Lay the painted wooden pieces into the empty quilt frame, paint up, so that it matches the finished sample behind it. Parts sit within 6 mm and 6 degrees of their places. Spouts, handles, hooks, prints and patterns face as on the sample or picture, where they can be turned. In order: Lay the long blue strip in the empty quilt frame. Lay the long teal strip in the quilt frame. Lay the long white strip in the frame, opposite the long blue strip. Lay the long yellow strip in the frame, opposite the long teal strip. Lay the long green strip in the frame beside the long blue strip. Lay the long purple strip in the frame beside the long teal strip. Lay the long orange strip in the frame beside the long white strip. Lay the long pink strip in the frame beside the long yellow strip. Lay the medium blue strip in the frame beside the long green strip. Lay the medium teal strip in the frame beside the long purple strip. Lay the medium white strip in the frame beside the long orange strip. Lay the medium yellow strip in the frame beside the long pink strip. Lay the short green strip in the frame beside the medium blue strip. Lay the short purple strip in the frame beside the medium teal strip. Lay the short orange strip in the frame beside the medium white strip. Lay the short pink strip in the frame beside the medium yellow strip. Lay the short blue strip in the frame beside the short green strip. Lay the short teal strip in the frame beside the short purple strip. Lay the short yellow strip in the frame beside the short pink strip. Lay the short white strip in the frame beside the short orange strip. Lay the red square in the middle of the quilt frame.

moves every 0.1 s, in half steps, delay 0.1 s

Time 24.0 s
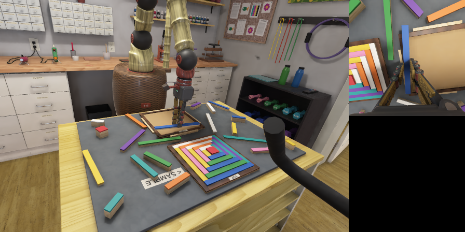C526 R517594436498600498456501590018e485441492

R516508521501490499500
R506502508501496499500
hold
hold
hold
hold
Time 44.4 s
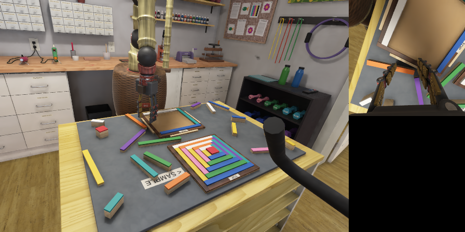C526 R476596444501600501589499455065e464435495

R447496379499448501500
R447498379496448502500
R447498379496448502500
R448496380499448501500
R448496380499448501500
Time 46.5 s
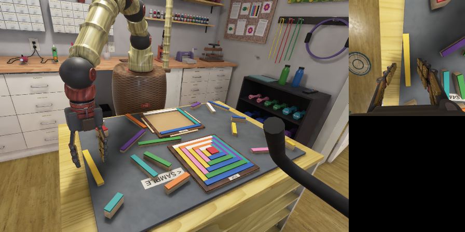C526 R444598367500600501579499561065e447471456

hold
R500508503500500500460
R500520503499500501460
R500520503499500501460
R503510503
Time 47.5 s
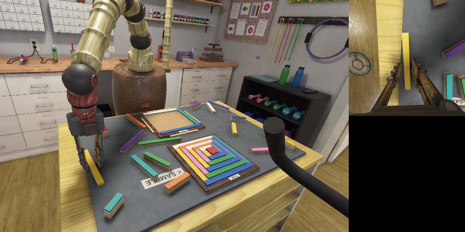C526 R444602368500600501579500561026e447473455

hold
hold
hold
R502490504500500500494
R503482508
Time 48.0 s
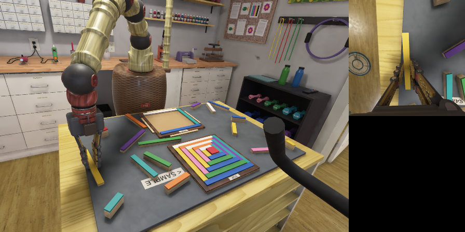C526 R444602368500600501579500561018e447473455

R511468521
R521458539
R533460561500502500500
R542472581500504500500
R551486600500504500500
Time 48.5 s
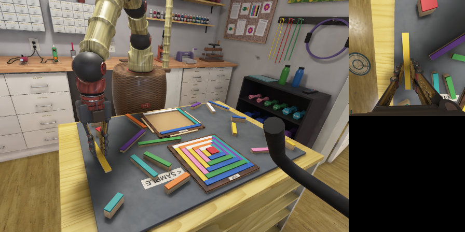C526 R449595377500600500580500560018e449463461

R557492609499504499500
R560496614500506497500
R560496614501506499500
R560496614501504499500
R560496614501504499500
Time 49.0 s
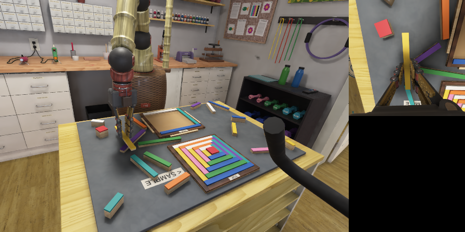C526 R463594406500600498583501556018e456447476

R560496614501506499500
R559498613
R556500610501504499500
R553502604501504499500
R545504589500504497500
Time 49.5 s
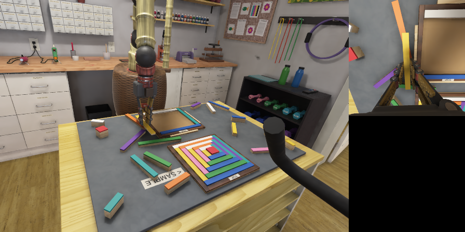C526 R479594435501600497585501553018e464437492

R536506570
R523504546501502499500
R512500525
R503498511
hold
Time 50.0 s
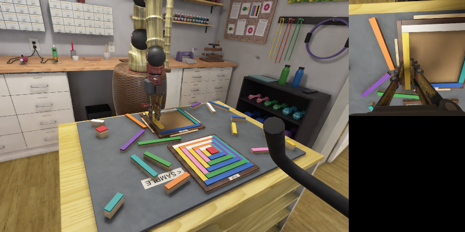C526 R486595449501600497586501551018e469434499

hold
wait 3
R496498499
hold
hold
hold
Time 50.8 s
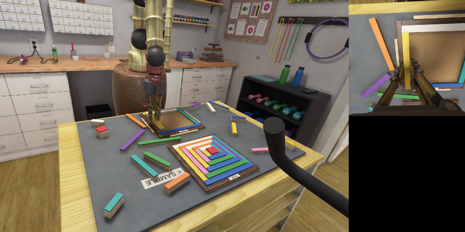C526 R486596449501600498586500551018e469434499

R499504501
R499512501501502499500
R496512504
R495504506
R496502504501500501500
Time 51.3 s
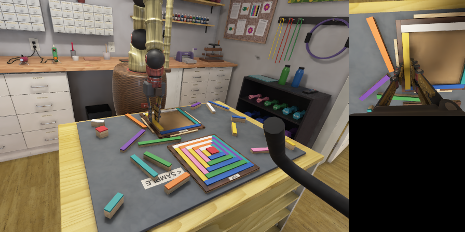C526 R485598449502600498586499551018e469436497

R499504501504500504500
R497508497
R494510495
R493506496
R494502500
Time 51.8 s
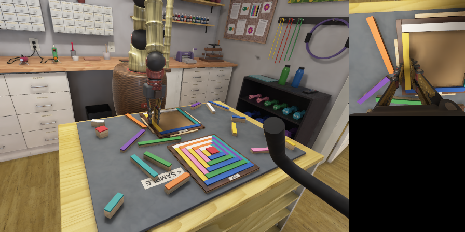C526 R485600448500600501586500551018e470437495

hold
hold
R497498500500500500540
R497496500500500500540
R497496500500500500540
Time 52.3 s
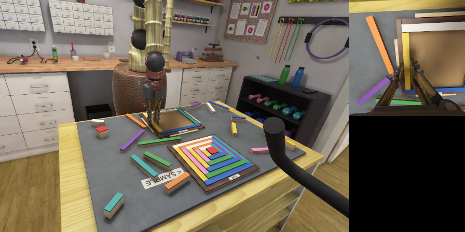C526 R485601448500600501586499551018e470438494

R497496500500500500540
R497496503500500500540
R497494503500500500537
R499492501
R499488499500504500500
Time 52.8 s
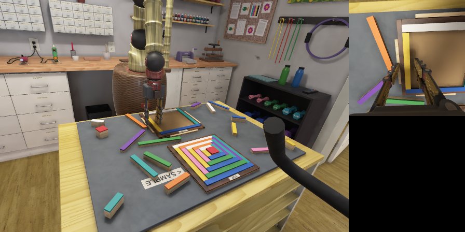C526 R485600448500600501586499551050e470438494

R501482493500512500500
R502476483500522500500
R505478472500536500500
R506484462500550500500
R509492456500558500500
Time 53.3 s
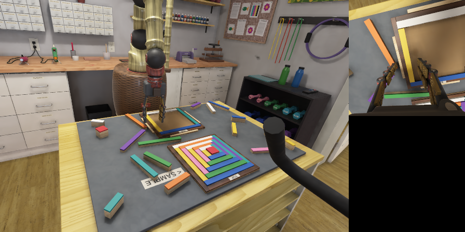C526 R486596444500600501595500532065e469436495

R510496449500564500500
R510496449499566499500
R510496449499568499500
R508496450500568500500
R510496449500566500500
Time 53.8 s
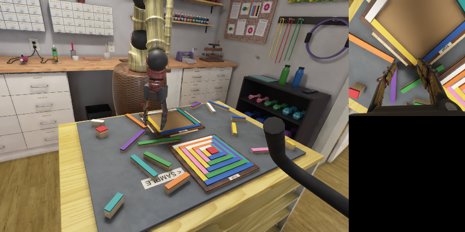C526 R489596430500600501596500473065e470440489

R510498449500566500500
R510498449497566500500
R510498452497566500500
R510498454499562499500
R509500459500554500500
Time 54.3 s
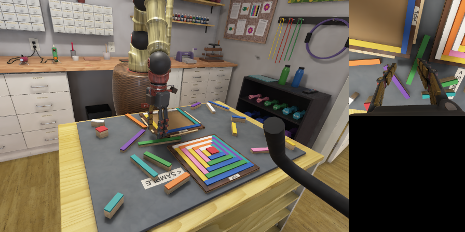C526 R492596416500600500564500423065e472445482

R505502466500544500500
R502500480500530500500
R501498490499516499500
R501496496499506499500
hold
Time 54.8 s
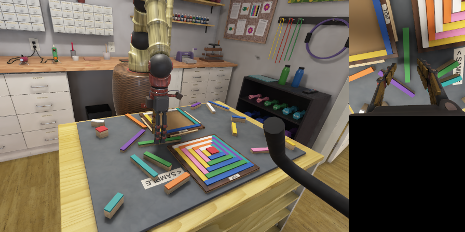C526 R493597409500600501538501408065e473449478

hold
R497510503499500501460
R496522502499500501460
R499520501500500500460
R500510500
